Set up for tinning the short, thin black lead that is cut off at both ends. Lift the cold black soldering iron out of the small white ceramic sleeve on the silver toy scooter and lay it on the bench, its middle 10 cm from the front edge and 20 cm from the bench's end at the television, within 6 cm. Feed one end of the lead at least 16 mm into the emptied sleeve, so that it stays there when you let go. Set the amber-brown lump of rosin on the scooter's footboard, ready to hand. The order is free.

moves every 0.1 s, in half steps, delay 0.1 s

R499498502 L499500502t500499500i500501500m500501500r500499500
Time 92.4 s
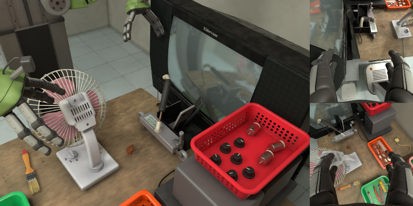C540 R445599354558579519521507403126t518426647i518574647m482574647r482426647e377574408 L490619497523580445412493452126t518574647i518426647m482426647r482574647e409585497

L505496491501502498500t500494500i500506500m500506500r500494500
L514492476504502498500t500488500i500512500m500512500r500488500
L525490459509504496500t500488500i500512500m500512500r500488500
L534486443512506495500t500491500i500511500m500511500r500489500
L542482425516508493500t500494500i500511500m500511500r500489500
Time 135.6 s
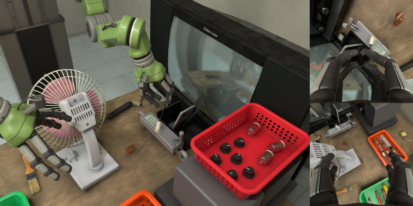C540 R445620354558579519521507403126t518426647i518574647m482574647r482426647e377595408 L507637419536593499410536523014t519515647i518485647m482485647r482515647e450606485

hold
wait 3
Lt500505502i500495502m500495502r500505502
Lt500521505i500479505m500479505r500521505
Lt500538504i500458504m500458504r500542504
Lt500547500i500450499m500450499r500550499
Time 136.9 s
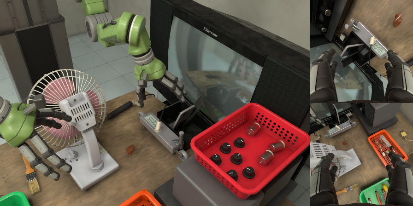C540 R445620354558579519521507403126t518426647i518574647m482574647r482426647e377595408 L507636419536593499409536523126t519573647i518427647m482427647r482573647e450605484

Lt500498500i500501500m500501500r500499500
L496500495497500505500t500492500i500507500m500506500r500494500
L492504486492500509500t500487500i500512500m500512500r500488500
L488508474490502513500t500489500i500511500
L482512464487502518500t500491499i500511499m500510499r500490499
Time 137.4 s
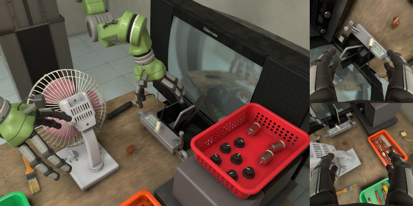C540 R445620354558579519521507403126t518426647i518574647m482574647r482426647e377595408 L505637416532595495408532522113t519565647i518436647m482435647r482565647e451605483

L480514455484502523500t500494499i500511499m500510499r500490499
L477516449482502526500t500495500i500511500m500511500r500489500
L475520448481504528500t500495500i500512500m500512500r500488500
L474522450482504526500t500493500i500513495m500512497r500488497
L473532459484502523500t500492500i500512492m500512494r500488494
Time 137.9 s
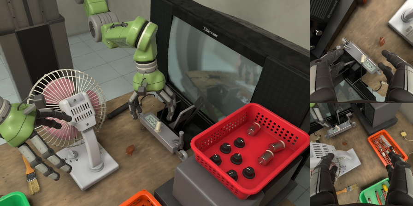C540 R445620354558579519521507403126t518426647i518574647m482574647r482426647e377595409 L499642402510598481403514521087t519555647i518452646m482451647r482549647e456602478

L473546470486502520500t500491500i500512486m500512488r500488488
L475552483489502514500t500491498i500512488m500512486r500488486
L481550493492502509500t500491495i500509492m500511490r500489490
L482548499494500506500t500491491i500504497m500504495r500496495
L483546501495500504500t500490488i500502499m500503499r500497499
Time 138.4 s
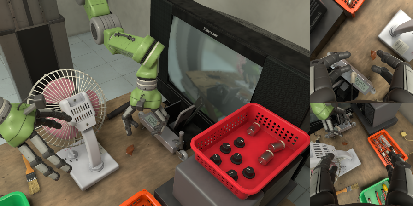C540 R445620354558579519521507403126t518426647i518574647m482574647r482426647e377595409 L493653396496596472402502522056t519542644i518470632m482469632r482531632e456605479

L481542500t500489489
L481536500497500501500t500492497i500506498m500506498r500494498
L481530500497500501500t500506505i500501500m500501500r500499500
L481522500t500504502
L483518501499500502500t500499496
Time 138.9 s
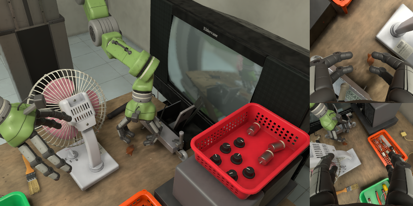C540 R445620354558579519521507403126t518426647i518574647m482574647r482426647e377595409 L487665395494595470402500522043t519533637i518474630m482474630r482526630e453609482

L486514501t500494494m500499500r500501500
L486512501t500495496i500499500
L484512500t500496498i500508496m500509496r500491496
L484512500t500499499i500499500m500499500r500501500
L486512501m500498501
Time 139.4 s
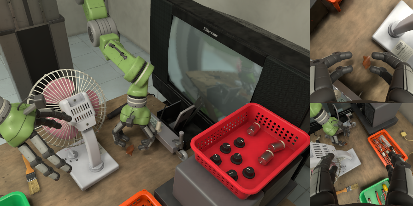C540 R445620354558579519521507403126t518426647i518574647m482574647r482426647e377595409 L484668395493595470402500522039t519528631i518474630m482474630r482526630e452609482

L486512501r500505502
L487510499i500498501
L490506501
hold
hold
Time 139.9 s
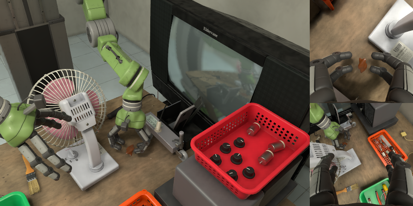C540 R445620354558579519521507403126t518426647i518574647m482574647r482426647e377595408 L480672395493595470402500522040t519528630i518472631m482472631r482528631e450610483

L499510502
L497522501
L496528500
L496526502501502498500
L496522502
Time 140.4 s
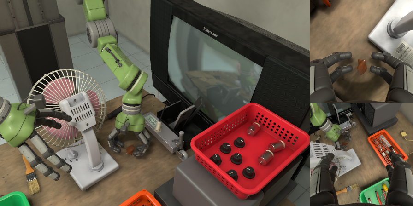C540 R445620354558579519521507403126t518426647i518574647m482574647r482426647e377595408 L480676394493595470402500522041t519528630i518472631m482472631r482528631e450611483

L498514503
L499506502
hold
L499500502
hold
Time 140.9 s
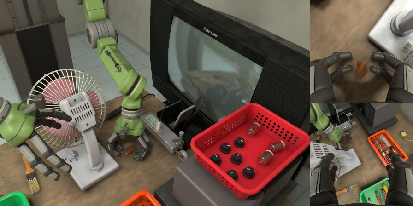C540 R445620354558579519521507403126t518426647i518574647m482574647r482426647e377595409 L479679394493595470403500522041t519528630i518472631m482472631r482528631e450611482

Lt500496501i500503500m500503500r500497500
Lt500490501i500509500m500509500r500491500
L499502502t500487500i500512500m500512500r500488500
Li500512500m500512500r500488500
Lt500494500i500505500m500505500r500495500
Lt500499500i500502500m500501500r500499500
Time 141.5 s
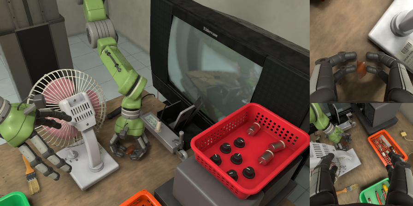C540 R445620354558579519521507403126t518426647i518574647m482574647r482426647e377595408 L479679394493595470403500522014t519515631i518484631m482481631r482519631e450611482

Lt500507499i500502498m500504497r500496497
Lt500505498i500506496m500508496r500492496
Lt500501497i500509494m500512494r500489494
Li500507496r500489495
Li500504498m500511495
Li500501500
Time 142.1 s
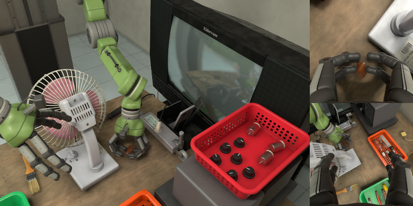C540 R445620354558579519521507403126t518426647i518574647m482574647r482426647e377595408 L479679394493595470403500522010t519518628i518492626m482482630r482518629e450611482

hold
Li500500501
hold
hold
hold
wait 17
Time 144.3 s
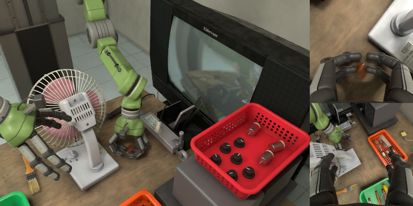C540 R445620354558579519521507403126t518426647i518574647m482574647r482426647e377595408 L479679394493595470403500522008t519517628i518493626m482482630r482518629e450611482

hold
L501488503
L503474502
L515458502498504499500
L529450506498510499500
L544438508499516502500
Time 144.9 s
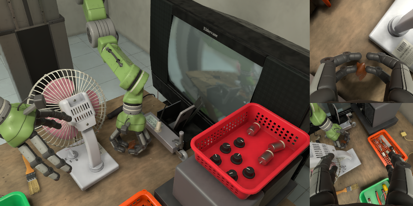C540 R445620354558579519521507403126t518426647i518574647m482574647r482426647e377595408 L481673395493595470403501525008t519517628i518493626m482482630r482518630e450610483

L554430511501522503500
L556428519500532500500e538480479
L550432530500544500500e539480486
L528454542501556498500e529484494
L507478551501564498500e518488501
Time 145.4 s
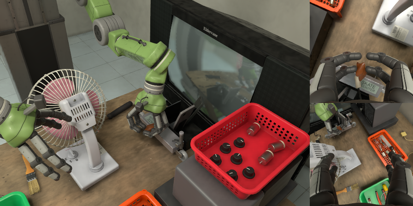C540 R445620354558579519521507403126t518426647i518574647m482574647r482426647e377595408 L495656400484595473415501552008t519517628i518493626m482482630r482518630e459606479

L492494556502568501500e510496506
L488496556502566501500e509500505
L488498556502566501500
L488498556500566500500
L489500554500566500500
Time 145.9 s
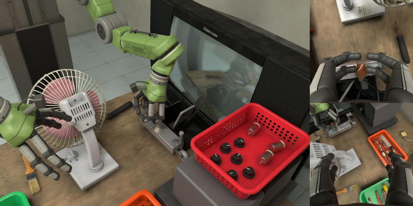C540 R445620354558579519521507403126t518426647i518574647m482574647r482426647e377595409 L492654416471595489467501594008t519517628i518493626m482482630r482518630e461605482

L488504551502560501500
L493518543502544501500
L497534533502528501500
L501540522503514499500
L503538514
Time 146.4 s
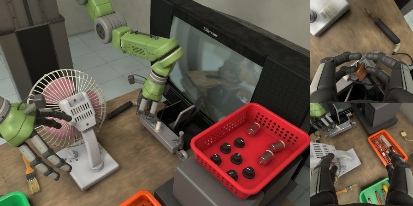C540 R445620354558579519521507403126t518426647i518574647m482574647r482426647e377595409 L491660427469595501503500600008t519517628i518493626m482482630r482518630e460607484

L502530508500500500500
L500520504
L501514503
L499510502
hold
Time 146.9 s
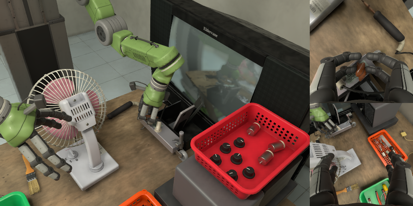C540 R445620354558579519521507403126t518426647i518574647m482574647r482426647e377595409 L492666428469595501503500600008t519517628i518493626m482482630r482518630e460609485

hold
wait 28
Li500499500m500509496r500491496
L501500503t500504502i500492502m500502498r500498498
L501498503t500509503i500483504m500493501r500507501
L499494502t500510503i500481504m500490501r500510501
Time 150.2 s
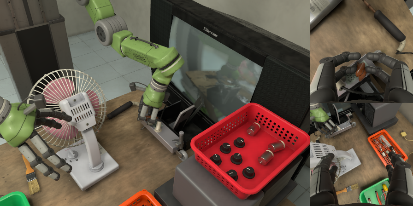C540 R445620354558579519521507403126t518426647i518574647m482574647r482426647e377595409 L492667428469595501503500600014t519519629i518489627m482482630r482518630e460609485

L496484502m500489501r500511501
L496470502m500494501r500506501
L498456499m500498500
L498446499
L497440498
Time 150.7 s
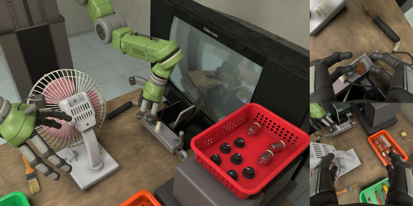C540 R445620354558579519521507403126t518426647i518574647m482574647r482426647e377595409 L491659428469595500502500600039t519528631i518473631m482472631r482528631e459607485

L495434492
L495438492
L494448494
Re501502498 L495462497e500456496
L497474498
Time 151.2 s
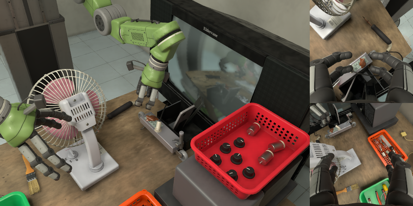C540 R445620354558579519521507403126t518426647i518574647m482574647r482426647e377595408 L490644426469595500503500600039t519528631i518472631m482472631r482528631e460598484

L498486499
hold
hold
hold
hold
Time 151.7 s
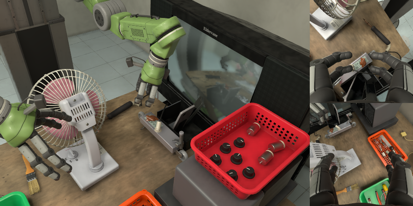C540 R445620354558579519521507403126t518426647i518574647m482574647r482426647e377595408 L490642425469595501502500600039t519528631i518472631m482472631r482528631e460593483

hold
hold
hold
hold
hold
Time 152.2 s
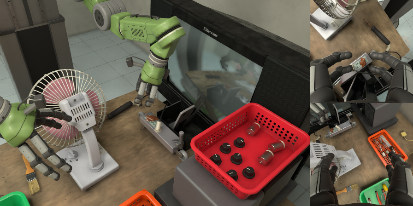C540 R445620354558579519521507403126t518426647i518574647m482574647r482426647e377595408 L490641425469595501503500600039t519528631i518472631m482472631r482528631e460593483

done
